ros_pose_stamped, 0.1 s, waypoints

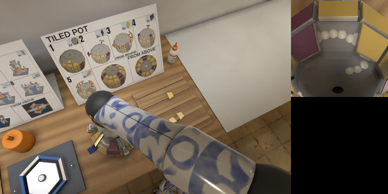R 517 248 87, 0 -1 -100, 100 7 0, 142, tips 0 -92 141, 78 45 142, -79 44 141. Base. Camera 357 241 713, 34 -22 -91, -44 -90 5
pose: {position: {x: 0.5172, y: 0.2479, z: 0.0867}, orientation: {x: 0.681, y: 0.732, z: -0.004, w: 0.003}}
gripper: {position: 0.1421}
thumb: {thumb_x: 0.0000, thumb_y: -0.0918, thumb_z: 0.1407}
index: {index_x: 0.0778, index_y: 0.0446, index_z: 0.1416}
middle: {middle_x: -0.0791, middle_y: 0.0438, middle_z: 0.1409}
base: {forward: 0.0000, left: 0.0000, turn_left: 0.000}

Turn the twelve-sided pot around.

pose: {position: {x: 0.5175, y: 0.2485, z: 0.0874}, orientation: {x: 0.742, y: 0.670, z: -0.001, w: 0.005}}
thumb: {thumb_x: 0.0010, thumb_y: -0.0648, thumb_z: 0.1496}
index: {index_x: 0.0427, index_y: 0.0271, index_z: 0.1512}
middle: {middle_x: -0.0504, middle_y: 0.0268, middle_z: 0.1500}
base: {forward: 0.0001, left: -0.0005, turn_left: 0.000}
